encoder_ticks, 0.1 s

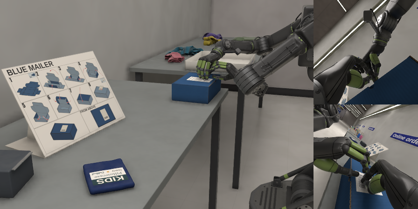R joints 55 32 -65 95 85 -37 -26, 505 28 93, 15 41 -90, 30 85 43, 0, tips 10 45 119, 20 43 122, 5 51 125, -13 51 122, -27 53 109. L joints 52 25 -109 109 -66 -98 100, 464 31 112, 96 -3 -27, -27 9 -96, 16, tips 15 -38 124, 21 -67 122, 4 -69 121, -12 -71 122, -27 -73 109. Torso joints 375. Base. Camera 140 1640 466, 34 -89 -30, -93 -36 -1
2677,2413,1309,3127,3014,1625,1748,0,10,45,119,20,43,122,5,51,125,-13,51,122,-27,53,109,2639,2335,813,3291,1300,929,3187,16,15,-38,124,21,-67,122,4,-69,121,-12,-71,122,-27,-73,109,375,0,0,2048

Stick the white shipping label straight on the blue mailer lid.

2708,2426,1317,3145,3020,1595,1777,0,15,41,120,21,53,124,4,57,125,-13,61,122,-29,64,110,2604,2363,831,3347,1261,930,3146,40,15,-19,125,21,-75,126,4,-75,125,-12,-76,122,-27,-78,109,374,0,0,2048
